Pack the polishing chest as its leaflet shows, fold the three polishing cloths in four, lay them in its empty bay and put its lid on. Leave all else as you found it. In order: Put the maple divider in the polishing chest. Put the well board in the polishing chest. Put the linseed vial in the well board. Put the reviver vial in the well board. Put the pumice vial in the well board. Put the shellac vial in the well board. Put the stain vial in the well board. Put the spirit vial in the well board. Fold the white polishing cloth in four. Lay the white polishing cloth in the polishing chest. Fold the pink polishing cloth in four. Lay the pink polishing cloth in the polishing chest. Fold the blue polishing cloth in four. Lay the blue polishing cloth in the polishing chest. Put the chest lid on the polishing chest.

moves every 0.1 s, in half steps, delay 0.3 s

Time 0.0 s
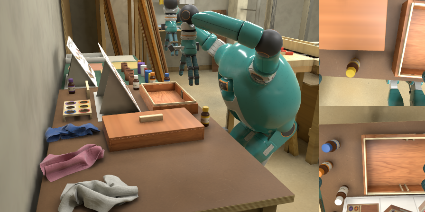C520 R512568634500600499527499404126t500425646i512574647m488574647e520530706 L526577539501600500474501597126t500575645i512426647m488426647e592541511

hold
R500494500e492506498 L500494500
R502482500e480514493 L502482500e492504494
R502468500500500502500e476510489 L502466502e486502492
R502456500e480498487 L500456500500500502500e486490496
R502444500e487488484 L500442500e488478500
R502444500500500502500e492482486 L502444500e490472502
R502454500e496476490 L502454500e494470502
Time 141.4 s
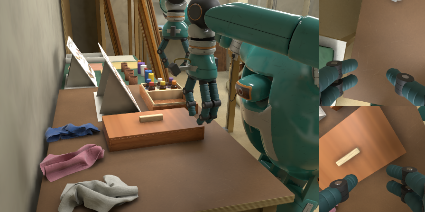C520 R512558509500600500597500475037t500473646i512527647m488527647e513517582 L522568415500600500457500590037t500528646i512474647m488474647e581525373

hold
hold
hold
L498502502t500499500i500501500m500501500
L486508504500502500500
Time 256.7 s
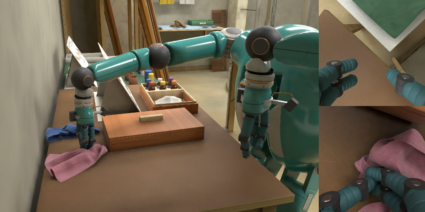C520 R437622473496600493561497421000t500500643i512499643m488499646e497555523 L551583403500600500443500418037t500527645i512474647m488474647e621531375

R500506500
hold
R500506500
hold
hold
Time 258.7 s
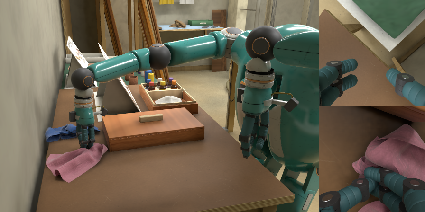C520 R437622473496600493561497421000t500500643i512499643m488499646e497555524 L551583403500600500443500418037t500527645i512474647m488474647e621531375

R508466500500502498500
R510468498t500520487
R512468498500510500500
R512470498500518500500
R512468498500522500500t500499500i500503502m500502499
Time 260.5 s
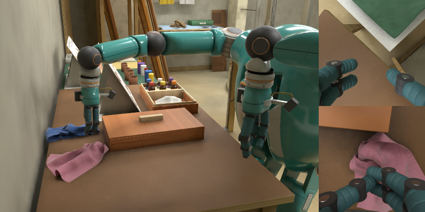C520 R442605472495600494542496410000t500497643i512501645m488502646e492545534 L551583403500600500443500418037t500527645i512474647m488474647e621530375

Rt500470501i500531501m500530500
hold
Ri500510499
Ri500503499m500504499
hold
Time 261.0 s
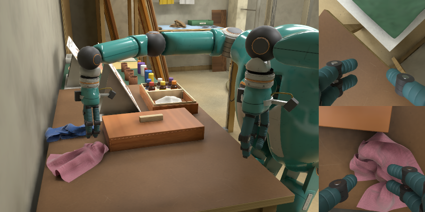C520 R442605472495600494542496410051t500465645i512534648m488533648e492545534 L551583403500600500443500418037t500527645i512474647m488474647e621530375

Rt500500501
Rt500501501i500499500
hold
Rt500501500m500499500
Rt500501500
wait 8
R502500500500508498500t500505500i500495500m500495500
R502500500500516498500t500512500i500488500m500488500
R504500498500526500500t500512500i500488500m500488500
R506500498500532500500t500504499i500497499m500497499
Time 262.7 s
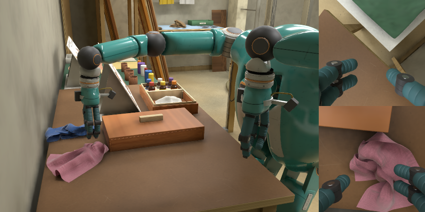C520 R442605472495600494542496409056t500463646i512536647m488536647e492545534 L551583403500600500443500418037t500527645i512474647m488474647e621530375

R506500498500536498500t500512497i500490498m500491498e500492500
R506500498498536498500t500503499i500497499m500498499
R504498498498536500500t500511497i500491498m500491498
R504498500500536500500t500498502i500500501m500500501
R506500500500536498500t500502500i500498500m500498500
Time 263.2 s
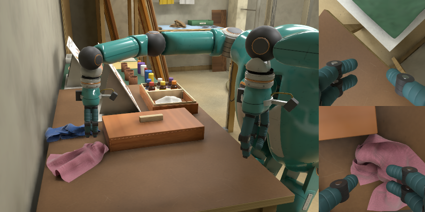C520 R444605472495600495515496401029t500477644i512524646m488524646e492544534 L551583403500600500443500418037t500527645i512474647m488474647e621531375

R506500498500536498500t500495502i500503501m500502501
R506500498500536498500
R506500498498536498500m500502501
R506500498498536498500m500501501
R504500500500536500500
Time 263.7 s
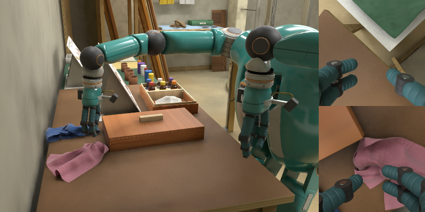C520 R445605472495600497481496402025t500479645i512521646m488521646e492544534 L551583403500600500443500418037t500527645i512474647m488474647e621531375

R506500498500534500500
R506498498500534498500e502492496
R506498498500536498500
R506498498500536498500
R506502500500536498500
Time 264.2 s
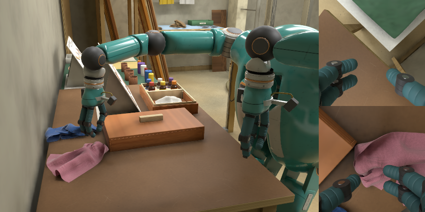C520 R447605471496600498450496413029t500477645i512522646m488522647e492544534 L551583403500600500443500418037t500527645i512474647m488474647e621531375

R504500498498536500500
R504500498500536500500
R506500500500536498500
R506500498500536498500
R506500498500536500500
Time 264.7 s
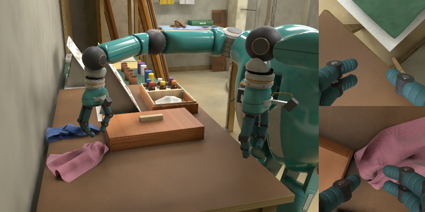C520 R448605471497600499424497435029t500477645i512522646m488522647e493544533 L551583403500600500443500418037t500527645i512474647m488474647e621531375

R506500498498536500500
R504498500498536498500
R504500500500536498500e502492496
R506500498500534498500
R506498498500534500500
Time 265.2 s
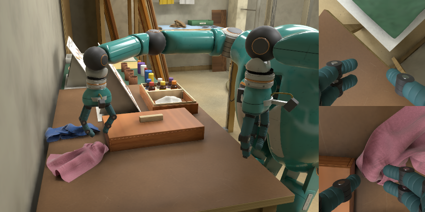C520 R450605471498600500406498465029t500477645i512522646m488522647e493544534 L551583403500600500443500418037t500527645i512474647m488474647e621531375

R506500498500536500500
R506500498498536498500
R506500498498534498500
R504498500500528500500
R502498500500520500500
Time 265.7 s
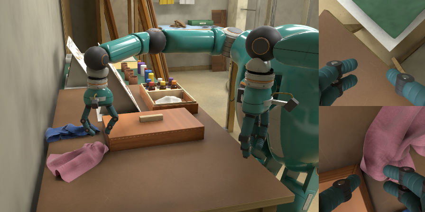C520 R452605470500600500400500501029t500477645i512522646m488522647e493543533 L551583403500600500443500418037t500527645i512474647m488474647e621531375

R500500500500510500500
R500500500500504500500
hold
hold
R500502500
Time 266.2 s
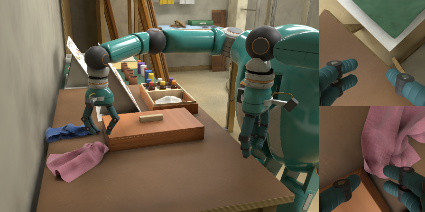C520 R452604470500600500401500517029t500477645i512522646m488522647e493543534 L551583403500600500443500418037t500527645i512474647m488474647e621531375

R502506498t500504499i500498500m500497499
R502510498500502500500t500501500i500499500m500499500
R502510498500504500500t500503499i500498500m500497499
R502512498t500499500i500500501m500500501
R502512498500502500500
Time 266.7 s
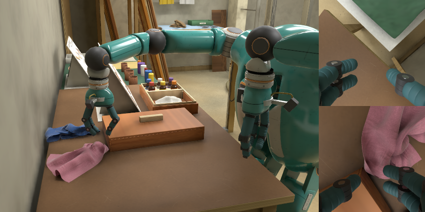C520 R452606470500600500402500518026t500478645i512521646m488521646e493543534 L551583403500600500443500418037t500527645i512474647m488474647e621531375

R502512498500504500500m500501500
R502510498
R504512498500502500500
R502512498500504500500
R502510496
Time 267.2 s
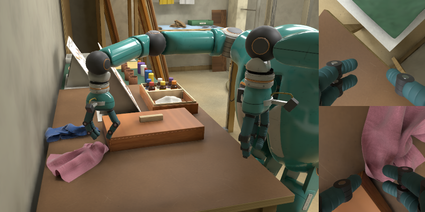C520 R453609470500600500402500521026t500478645i512522647m488521646e493545533 L551583403500600500443500418037t500527645i512474647m488474647e621531375

R502510496500504500500
R502510498
R502512498500502500500
R502512498500502500500
R502512498500502500500
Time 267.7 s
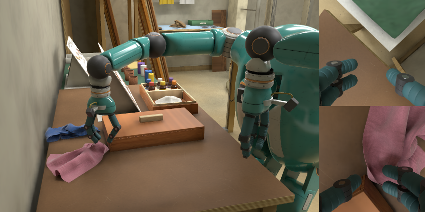C520 R454611469500600500403500524027t500478645i512522647m488521646e493547533 L551583403500600500443500418037t500527645i512474647m488474647e621531375

R500512500500502500500
R500512500
R500510500
R500510500
R500512500
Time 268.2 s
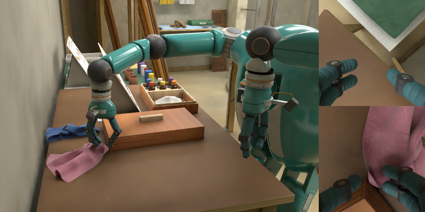C520 R454615469500600500403500526027t500478645i512522647m488521646e493548532 L551583403500600500443500418037t500527645i512474647m488474647e621531375

R500512500
R500512500
R500512500
R500512502
R500510502
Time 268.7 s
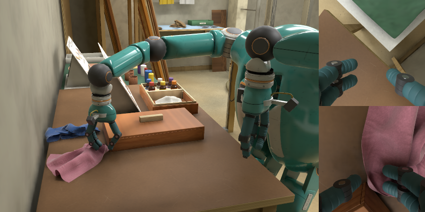C520 R454618469500600500403500525027t500478645i512522647m488521646e493550532 L551583403500600500443500418037t500527645i512474647m488474647e621531375

R500506500
R500502500
hold
hold
Rt500501500i500496499m500498500
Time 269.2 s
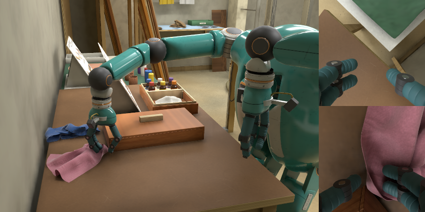C520 R454620469500600500403500526026t500478645i512522647m488521646e493551532 L551583403500600500443500418037t500527645i512474647m488474647e621531375

Rt500504500i500494499m500496500
hold
Ri500495500m500496500
Rt500504500i500496500m500496500
Ri500496500m500496500
Rt500504500i500495500m500496500
Rt500504500i500495500m500496500
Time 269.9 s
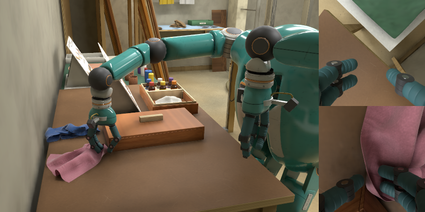C520 R454620469500600500403500526015t500483645i512514646m488516646e493551532 L551583403500600500443500418037t500527645i512474647m488474647e621531375

Ri500495500m500496500
Rt500504500i500495500m500496500
Ri500495500m500495500
Rt500504500i500495500m500495500
Rt500504501i500495500m500495500
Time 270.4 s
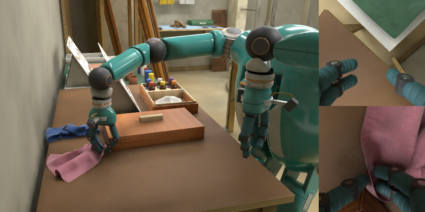C520 R454620469500600500403500526005t500488645i512508647m488511646e493551532 L551583403500600500443500418037t500527645i512474647m488474647e621531375

Ri500495500m500495500
Rt500505500i500495500m500495500
Rt500507499m500494499
Rt500505498i500496498m500497499
Rt500515493i500487494m500489495
Rt500525486i500480489m500481490
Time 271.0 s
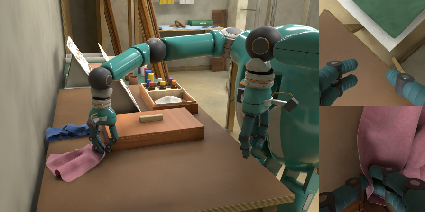C520 R454620469500600500403500526000t500491647i512504648m488506648e493551532 L551583403500600500443500418037t500527645i512474647m488474647e621531375

Rt500529482i500476486m500477487
Ri500477487
Rm500478488
Ri500481489
hold
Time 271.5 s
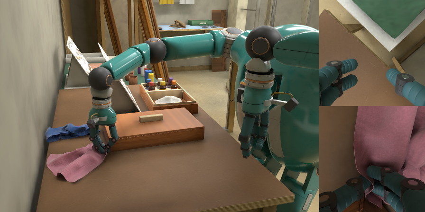C520 R454620469500600500403500526000t500492646i512500646m488505647e493551532 L551583403500600500443500418037t500527645i512474647m488474647e621531375

hold
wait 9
R502496494
R506490490e502488492
R511482484
R515478481
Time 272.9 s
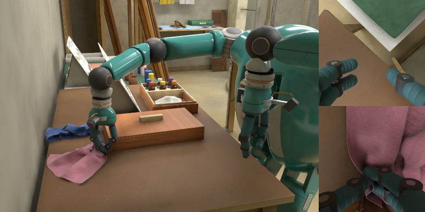C520 R454620468500600500403500526000t500493646i512498646m488505647e493551532 L551583403500600500443500418037t500527645i512474647m488474647e621531375

R521482477
R521482477
R523486477
R523486477
R523486477
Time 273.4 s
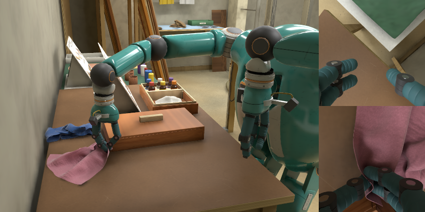C520 R458615464500600500403500526000t500493646i512498646m488505647e494548529 L551583403500600500443500418037t500527645i512474647m488474647e621531375

R523486477
R521492481
R514494487
R506496492
hold
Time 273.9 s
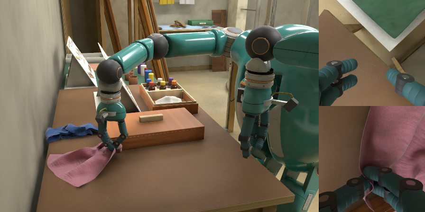C520 R464611458500600500403500525000t500493646i512498646m488505647e495546525 L551583403500600500443500418037t500527645i512474647m488474647e621530375

hold
hold
R510500496
R524502491
R539502483
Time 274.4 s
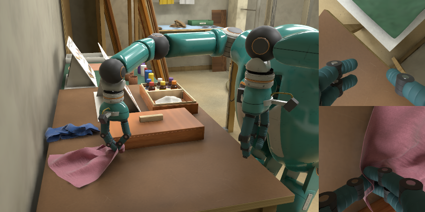C520 R466611456500600500403500526000t500493646i512498646m488505647e496546525 L551583403500600500443500418037t500527645i512474647m488474647e621531375

R547504480e502492496
R551504478
R553502480
R553502482
R553504484
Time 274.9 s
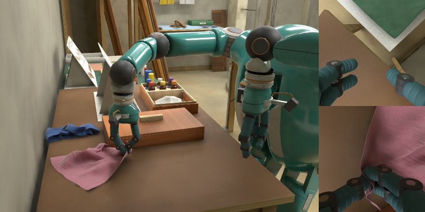C520 R476611452500600500403500525000t500493646i512498646m488505647e496545524 L551583403500600500443500418037t500527645i512474647m488474647e621531375

R554504488
R554502492
R552502496
R554504498
R556504502e500492502
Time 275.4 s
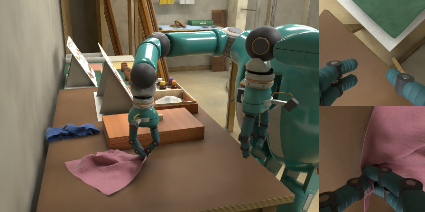C520 R491612448500600500403500525000t500493646i512498646m488505647e496545523 L551583403500600500443500418037t500527645i512474647m488474647e621531375

R556504506
R554502508
R554502512
R554502514
R551502516498500500500
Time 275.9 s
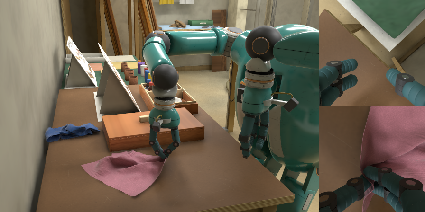C520 R507613450500600500403500525000t500493646i512498646m488505647e496544523 L551583403500600500443500418037t500527645i512474647m488474647e621531375

R551502518
R551502520
R551502522e500492502
R549502526
R549502528
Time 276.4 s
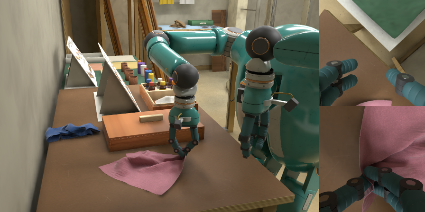C520 R521614455500600499403500525000t500493646i512498646m488505647e496544525 L551583403500600500443500418037t500527645i512474647m488474647e621531375

R549502528
R551502526
R549502526
R539502521
R527500515
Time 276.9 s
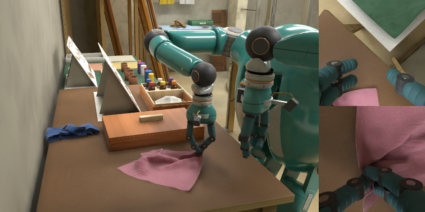C520 R533614461500600499403500526000t500493646i512498646m488505647e496543525 L551583403500600500443500418037t500527645i512474647m488474647e621530375

R514500508
R504500502
hold
hold
hold
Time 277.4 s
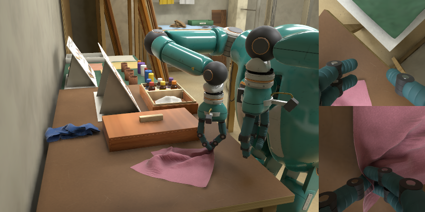C520 R540614465500600500403500525000t500493646i512498646m488505647e496543525 L551583403500600500443500418037t500527645i512474647m488474647e621530375

L494506504500494500500i500501500m500501500
L488514510500486500500
L481522517500478500500
L475528523500472500500
L473530525500468500500
L473530523502468500500
L473530523502468500500
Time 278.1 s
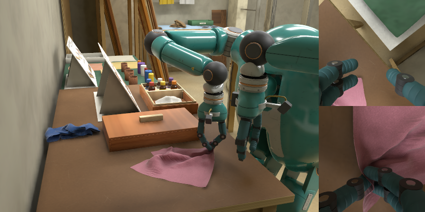C520 R540614465500600500403500526000t500493646i512498646m488505647e496543525 L547588407500600500459500409036t500527645i512474647m488474647e616532375

L473530523500468500500
L473530525500468500500
L473532527500468500500
L475532527500468502500
L475534529500470502500
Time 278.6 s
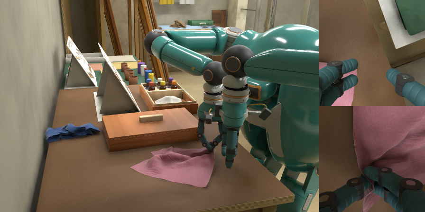C520 R540614465500600500403500525000t500493646i512498646m488505647e496543525 L540596413500600501485501401036t500527645i512474647m488474647e606537377

L473534533502470500500
L473536535502472500500
L473536537500472500500
L473536539500474500500e459514519
L479530533500478502500
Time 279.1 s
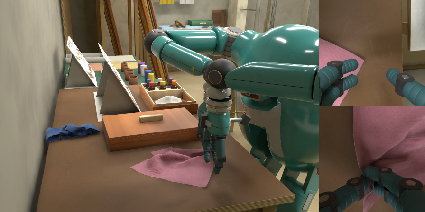C520 R540614465500600500403500525000t500493646i512498646m488505647e496543525 L533605422500600502514502401036t500527645i512474647m488474647e596542380

L485522523500484502500
L492510512
hold
L500500500
hold
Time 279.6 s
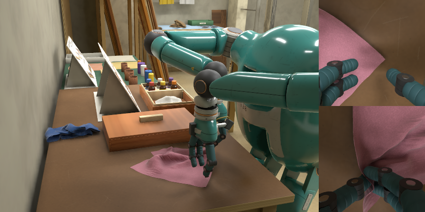C520 R540614465500600500403500525000t500493646i512498646m488505647e496543525 L528612429499600501531502405036t500527645i512474647m488474647e588546384

hold
L500504500
L500512502
L500520506
L500524508
L502524506
L502524506
L500520506500500498500
